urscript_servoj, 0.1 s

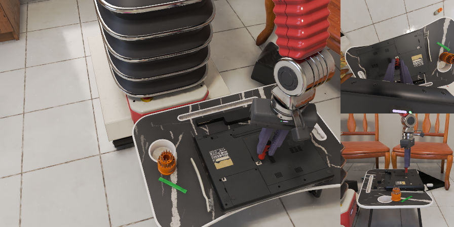R joints -13 89 63 1 28 38, 627 146 377, 0 1 -100, -43 -90 -1, 16. Camera 922 -190 1023, -58 17 -79, 29 96 -1
servoj([-0.2339, 1.5512, 1.1013, 0.0096, 0.4856, 0.6674])
rq_move(222)

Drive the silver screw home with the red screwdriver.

servoj([-0.2382, 1.5474, 1.1089, 0.0062, 0.4763, 0.2208])
rq_move(242)
